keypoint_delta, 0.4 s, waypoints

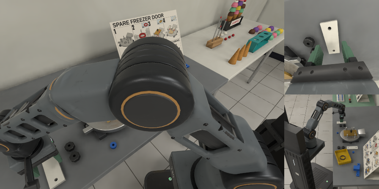R -285 476 168, 0 100 0, -77 0 -64, 55. Base. Camera 529, 1 71 70, 100 -2 0

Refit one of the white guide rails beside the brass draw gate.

R499541500501501498499500500 B500500500
